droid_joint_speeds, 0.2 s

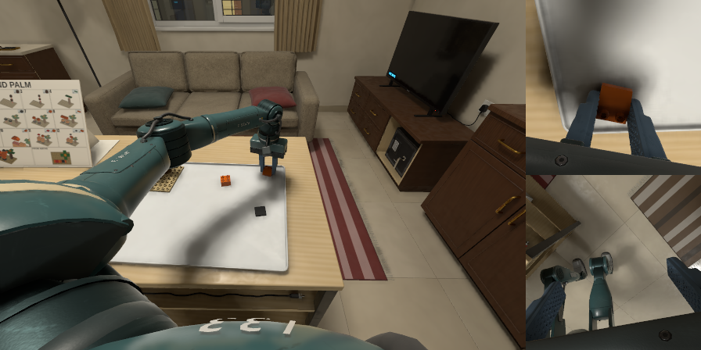R joints -21 134 29 112 -51 77 -143, 392 -279 273, 0 0 -100, 0 -100 0, 110. L joints 75 35 -78 53 -102 84 29, 599 320 26, 0 0 -100, -21 98 0, 30. Torso joints 358. Base. Head 31 41. Camera 102 43 494, 65 39 -66, 51 -86 0

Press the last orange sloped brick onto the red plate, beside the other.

[0.00, 0.00, 0.00, 0.00, 0.00, 0.00, 0.00, 0.00, 0.07, 0.60, 0.06, 0.62, 0.12, 0.22, -0.47, 1.00, 0.000, 0.000, 0.000, 0.00, 0.00, 0.00]
